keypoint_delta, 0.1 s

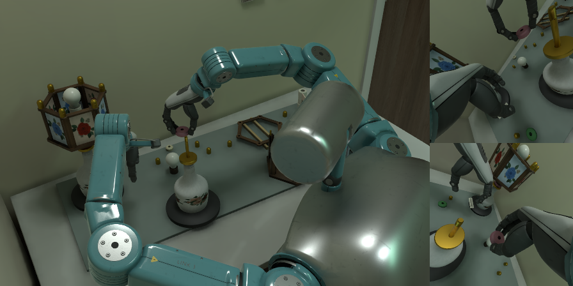R -119 714 1008, 0 100 0, -94 0 33, 30, tips 15 24 124, 24 68 125, 6 69 125. L -241 754 903, 0 100 0, 16 0 -99, 54, tips 15 -13 124, 23 -81 126, 6 -82 125. Base. Camera 927, -3 60 80, 100 5 0

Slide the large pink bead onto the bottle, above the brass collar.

R507461465487499504514500493t501514497i499492498m500493498 L500499500501501495500501504t500500500i500500500m500500500 B500500500
